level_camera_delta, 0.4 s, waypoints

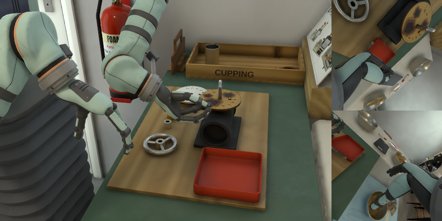R -125 364 525, 0 100 0, 93 0 -38, 81, tips 13 -10 103, 18 89 104, 3 90 105. L 70 417 719, 97 -9 -21, -9 -100 2, 0, tips 11 -39 101, 19 -41 105, 3 -45 105. Base. Camera 599, -2 51 86, 100 5 0

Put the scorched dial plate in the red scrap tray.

R500500500 L501581464505502524500t501503501i500500500m500500500 B500500500
